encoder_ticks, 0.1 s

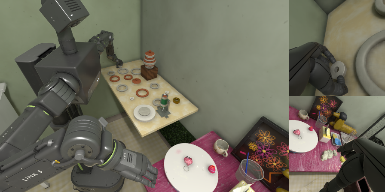R joints -61 76 88 121 87 -80 18, 384 -441 1147, 0 0 -100, 100 0 0, 81, tips 13 -10 103, 18 89 104, 3 90 105, -11 90 102, -24 88 86. L joints 46 89 -147 56 95 28 66, 89 776 783, 0 0 -100, -53 -85 0, 18, tips 14 -18 91, 14 -61 91, 5 -37 54, -8 -34 49, -18 -34 44. Torso joints 757. Base. Camera 411 -611 1574, -3 76 -65, 100 5 2
1348,2915,3051,3430,3032,1133,2252,81,13,-10,103,18,89,104,3,90,105,-11,90,102,-24,88,86,2571,3059,371,2687,3127,2363,2798,18,14,-18,91,14,-61,91,5,-37,54,-8,-34,49,-18,-34,44,757,0,0,2048

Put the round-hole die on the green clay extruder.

1344,2913,3052,3431,3032,1137,2251,81,13,-10,103,18,89,104,3,90,105,-11,90,102,-24,88,86,2603,3155,479,2761,3014,2289,2758,4,14,-24,89,15,-55,89,5,-37,53,-8,-35,48,-18,-35,43,758,0,0,2048
